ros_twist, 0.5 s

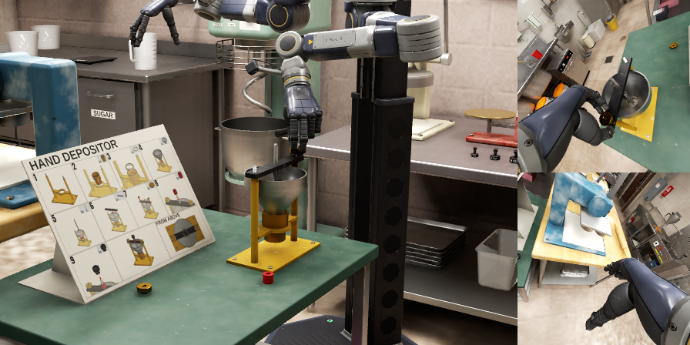R 484 -238 1197, 0 0 -100, 100 0 0, 96, tips 15 -12 123, 21 106 124, 4 106 125, -13 107 122, -28 104 102. L 377 361 1010, 0 -2 -100, -29 -96 2, 32, tips 15 -23 124, 23 -70 125, 7 -71 125, -10 -40 62, -21 -39 57. Base. Camera 1233 1873 1419, -44 -86 -26, -89 45 0

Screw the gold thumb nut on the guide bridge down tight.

right_twist: {linear: {x: 0.000, y: -0.001, z: 0.000}, angular: {x: 0.00, y: 0.00, z: 0.00}}
right_gripper: {position: 0.096}
right_thumb: {thumb_x: 0.000, thumb_y: 0.000, thumb_z: 0.000}
right_index: {index_x: 0.000, index_y: 0.000, index_z: 0.000}
right_middle: {middle_x: 0.000, middle_y: 0.000, middle_z: 0.000}
right_ring: {ring_x: 0.000, ring_y: 0.000, ring_z: 0.000}
right_little: {little_x: 0.000, little_y: 0.000, little_z: 0.000}
left_twist: {linear: {x: 0.000, y: -0.003, z: 0.004}, angular: {x: 0.01, y: -0.02, z: 1.60}}
left_gripper: {position: 0.032}
left_thumb: {thumb_x: 0.000, thumb_y: -0.001, thumb_z: 0.002}
left_index: {index_x: 0.000, index_y: -0.002, index_z: 0.000}
left_middle: {middle_x: 0.000, middle_y: -0.002, middle_z: 0.000}
left_ring: {ring_x: 0.000, ring_y: 0.000, ring_z: 0.008}
left_little: {little_x: -0.001, little_y: 0.000, little_z: 0.002}
cmd_vel: {linear: {x: 0.000, y: 0.000}, angular: {z: 0.000}}
